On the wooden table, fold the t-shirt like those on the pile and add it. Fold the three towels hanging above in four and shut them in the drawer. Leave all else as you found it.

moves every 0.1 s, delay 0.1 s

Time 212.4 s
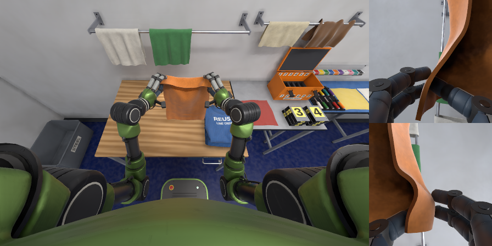C560 R524593364452480586500403478000t500494641i512510644m488509644e556654257 L474594363546480586500598522000t500505640i512492644m488494643e446654257 E500560

hold
hold
hold
hold
hold
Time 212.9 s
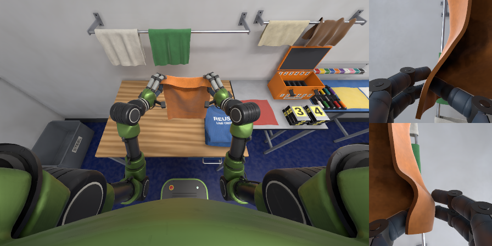C560 R523594364452480586501403478000t500494641i512510644m488509644e552654257 L473594363546481586499598522000t500505640i512492644m488494643e443654256 E500560

hold
hold
hold
hold
hold
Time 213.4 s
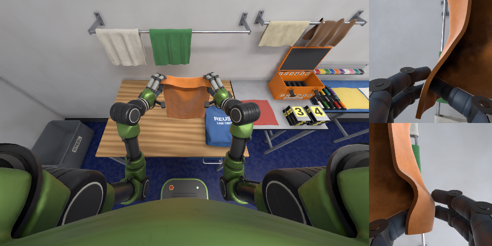C560 R523593364452480586500403478000t500494641i512510644m488509644e553654257 L474594363546481586500598522000t500505640i512492644m488494643e444654256 E500560

hold
hold
hold
hold
hold
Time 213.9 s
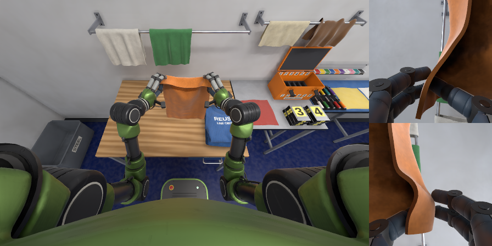C560 R523593364452480586500403478000t500494641i512510644m488509644e553654257 L474594363546481586500598522000t500505640i512492644m488494643e444654256 E500560

hold
hold
hold
hold
hold
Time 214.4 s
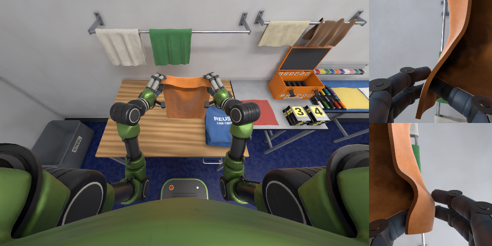C560 R523593364452480586500403478000t500494641i512510644m488509644e553654257 L474594363546481586500598522000t500505640i512492644m488494643e444654256 E500560

hold
hold
hold
hold
hold
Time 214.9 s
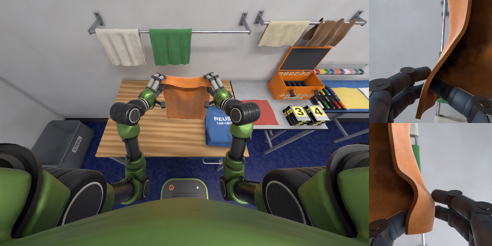C560 R523593364452480586500403478000t500494641i512510644m488509644e553654257 L474594363546481586500598522000t500505640i512492644m488494643e444654256 E500560

hold
hold
hold
hold
hold
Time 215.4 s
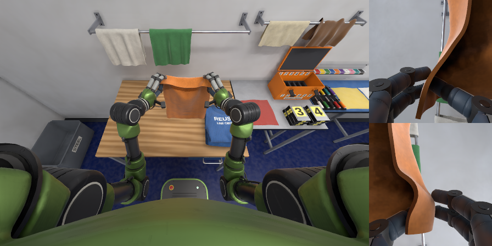C560 R523593364452480586500403478000t500494641i512510644m488509644e553654257 L474594363546481586500598522000t500505640i512492644m488494643e444654256 E500560

hold
hold
hold
R498504498 L497504498
R495510497 L495510497
R491519494 L490519495
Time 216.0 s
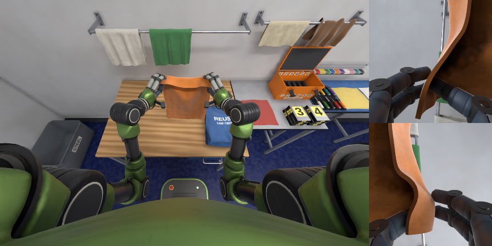C560 R523594363452480586500403478000t500494641i512510644m488509644e553654257 L473594363546481586500598522000t500505640i512492644m488494643e444654256 E500560

R487525491 L487525492
R485529489 L485529489
R484531487 L483530487501500500500
R483531485 L483530485
R483530483 L483529483
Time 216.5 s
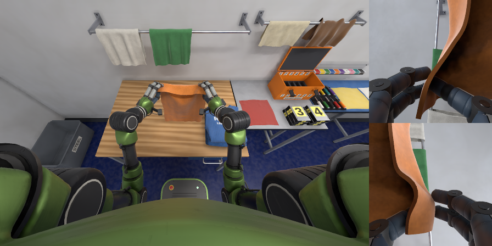C560 R518604361452480586500403477000t500494641i512510644m488509644e554655246 L468604360547480586500597522000t500505640i512492644m488494643e444655245 E500560

R483529481 L483529481
R484528481 L484528481
R485530483 L485530483
R486532487499500500500 L487531487499499500500
R490534493497500500500 L490534493497499500500
